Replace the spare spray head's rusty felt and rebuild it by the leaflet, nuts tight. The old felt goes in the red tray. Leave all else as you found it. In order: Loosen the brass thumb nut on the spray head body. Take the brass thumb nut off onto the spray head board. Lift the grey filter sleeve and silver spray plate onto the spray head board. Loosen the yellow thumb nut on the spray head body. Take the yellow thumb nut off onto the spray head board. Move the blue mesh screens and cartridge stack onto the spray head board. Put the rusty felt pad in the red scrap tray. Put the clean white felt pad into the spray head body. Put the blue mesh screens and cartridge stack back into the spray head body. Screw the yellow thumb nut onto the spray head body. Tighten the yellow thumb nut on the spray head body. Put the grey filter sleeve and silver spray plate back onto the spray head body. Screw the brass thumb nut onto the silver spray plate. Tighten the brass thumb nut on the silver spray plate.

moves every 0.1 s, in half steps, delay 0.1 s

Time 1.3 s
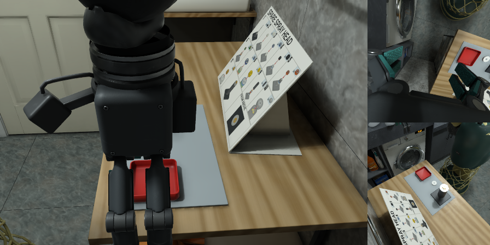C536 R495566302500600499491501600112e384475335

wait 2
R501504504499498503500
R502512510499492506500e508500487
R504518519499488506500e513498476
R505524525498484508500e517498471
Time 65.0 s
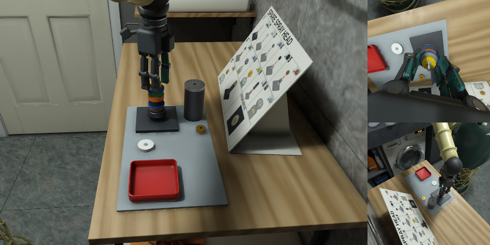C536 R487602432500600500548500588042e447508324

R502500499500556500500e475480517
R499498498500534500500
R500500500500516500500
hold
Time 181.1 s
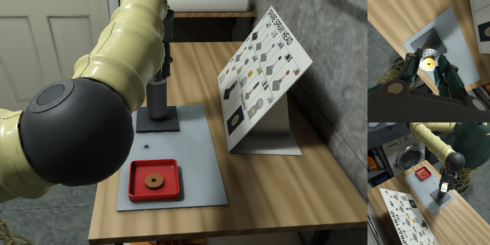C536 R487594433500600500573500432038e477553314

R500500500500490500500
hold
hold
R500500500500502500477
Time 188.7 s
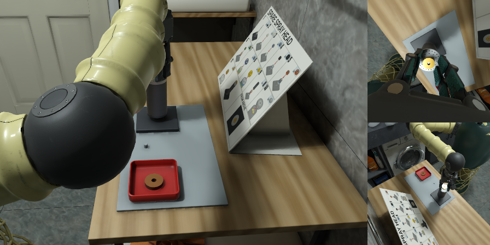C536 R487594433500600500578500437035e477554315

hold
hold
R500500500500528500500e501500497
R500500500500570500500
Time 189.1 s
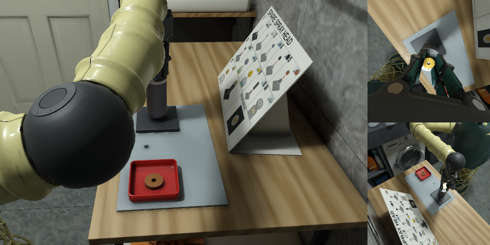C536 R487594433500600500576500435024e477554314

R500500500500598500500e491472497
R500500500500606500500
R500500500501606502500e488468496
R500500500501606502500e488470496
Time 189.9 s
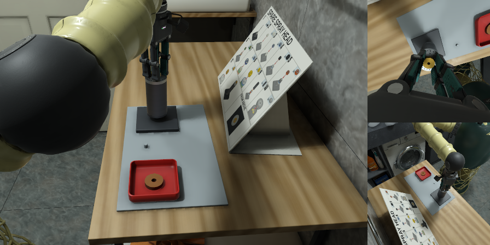C536 R487594433500600500440500420024e472541313

R500500500498608501500e478460503
R500500500498608501500
R500500500498610501500e475458505
R500500500498612501500
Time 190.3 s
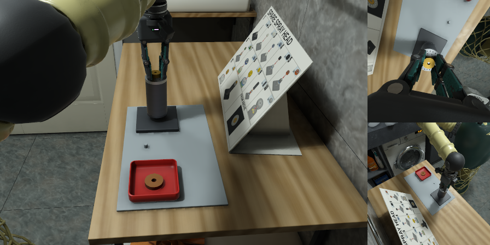C536 R487594433500600500401500489024e467532314

R500500500498610501500e470456509
R500500500498608501500
R500500500498612501500e463454513
R500500500500612500500
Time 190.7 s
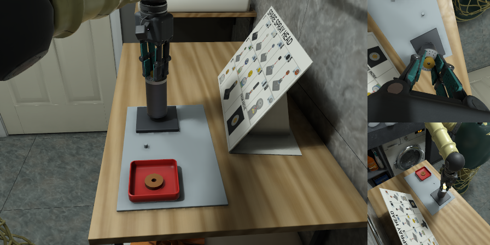C536 R487594433500600500425500566024e460522316

R500500500500614500500e458450520
R500500500498616501500
R500500500498616501500e451450527
R500502500498614501500
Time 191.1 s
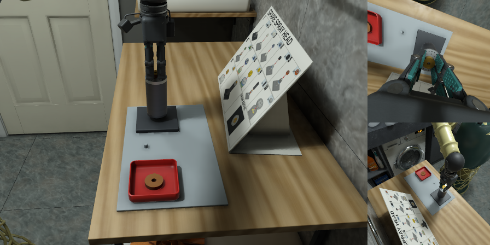C536 R487594433500600500502500600024e451512320

R500502500498604501500e450458533
R500502500498594501500
R500502500498582501500e458470531
R500502500497570499500
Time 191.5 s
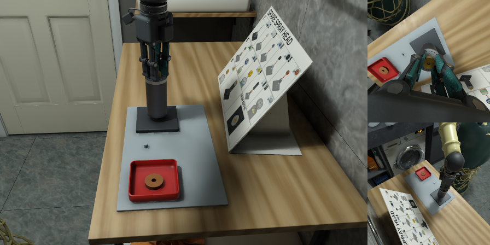C536 R487594433500600501570500571024e440502326

R500502500497556499500e471482525
R500502500498540501500
R502502499500522500500
hold
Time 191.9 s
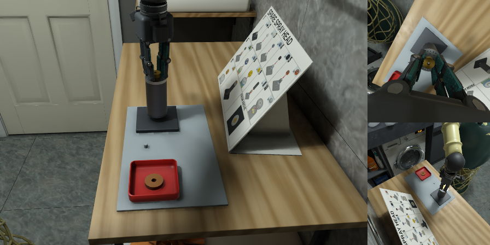C536 R488594433500600500590500543024e435498331

hold
R500500500500514500500
R500500500500528500500
R500502500500538500500
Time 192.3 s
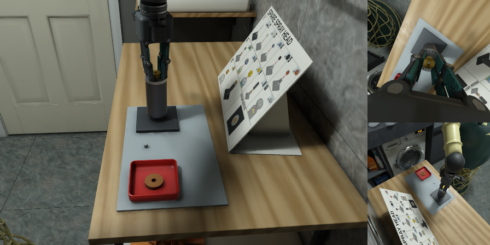C536 R488594432500600500594500535024e433497332

R500502500500540500500e478488518
R500500500500528500500
hold
hold
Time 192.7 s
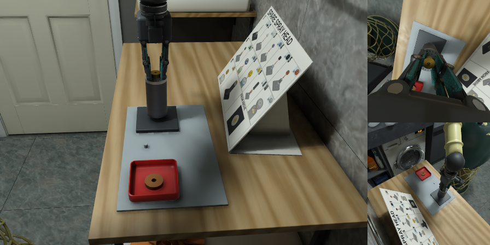C536 R488594432500600500599500514024e429495335

R500500500500504500525
hold
hold
hold
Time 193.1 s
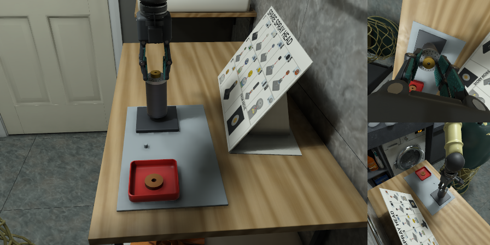C536 R488595432500600500599500513050e429495335

R500496500
R498470501
R498440501e487488492
R497418499e484486487
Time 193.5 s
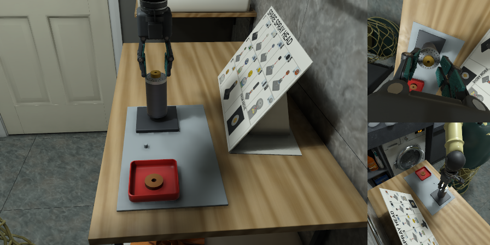C536 R488590433500600500599500513049e428494335

R499410498e482486488
R500420500e484488494
R500436500e489490498
R500466500e494494499
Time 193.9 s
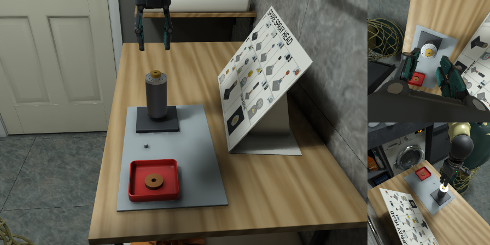C536 R487572432500600501599500512049e424491332

Re498498501
R500500500
hold
hold
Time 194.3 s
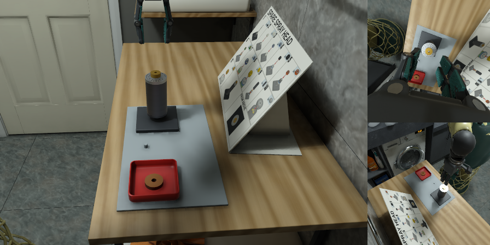C536 R488570432500600500599500512049e423490332

hold
hold
hold
R500500500
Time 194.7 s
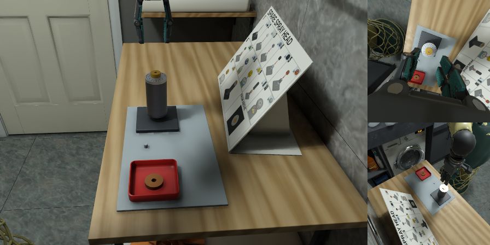C536 R487569432500600500599500512049e423490332

hold
hold
hold
hold
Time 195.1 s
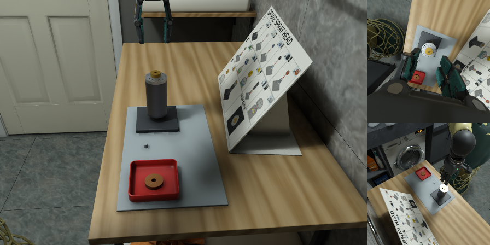C536 R488570432500600500599500512049e423490332

done
